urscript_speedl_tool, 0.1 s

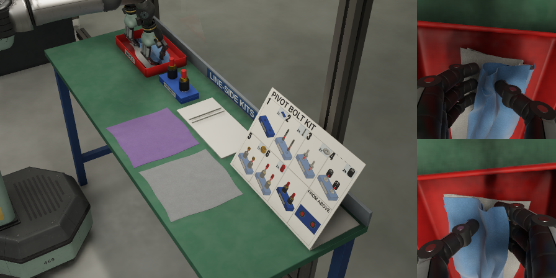R -217 1189 1955, 13 99 8, -86 15 -49, 20, tips 0 -19 145, 23 18 146, 0 18 147, -23 18 146. L -305 1189 2111, 12 99 8, 85 -14 51, 21, tips 0 20 145, 23 -19 146, 0 -19 147, -23 -19 147. Base. Camera 1224, 0 64 77, 100 0 0

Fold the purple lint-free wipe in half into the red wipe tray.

speedl(in_tool([0.005, 0.017, -0.008, -0.07, 0.00, 0.01]), a=5) # right
rq_move(202) # right
set_thumb([0.000, 0.000, 0.000]) # right
set_index([0.000, 0.000, 0.000]) # right
set_middle([0.000, 0.000, 0.000]) # right
set_ring([0.000, 0.000, 0.000]) # right
speedl(in_tool([-0.003, -0.029, -0.014, 0.12, -0.06, -0.02]), a=5) # left
rq_move(199) # left
set_thumb([0.000, 0.000, 0.000]) # left
set_index([0.000, 0.000, 0.000]) # left
set_middle([0.000, 0.000, 0.000]) # left
set_ring([0.000, 0.000, 0.000]) # left
set_base([0.000, 0.000, 0.00])
